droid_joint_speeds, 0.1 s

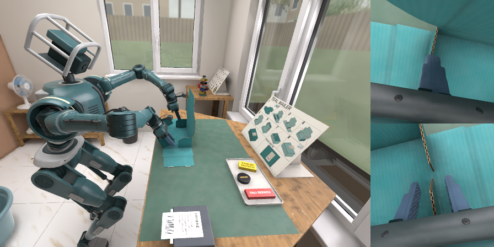R joints 100 28 -109 113 -124 73 -85, 507 -79 825, 58 -2 -81, -2 -100 1, 40. L joints 110 33 -115 92 -90 64 -123, 566 155 860, 34 -1 -94, -4 -100 0, 0. Torso joints 260. Base. Camera 460 -865 1329, 13 89 -44, 99 -13 3

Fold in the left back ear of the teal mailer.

[-0.11, -0.07, -0.03, -0.39, -0.02, -0.21, -0.21, 0.73, 0.00, 0.00, 0.00, 0.00, 0.00, 0.00, 0.00, 1.00, 0.000, 0.000, 0.000, 0.00]
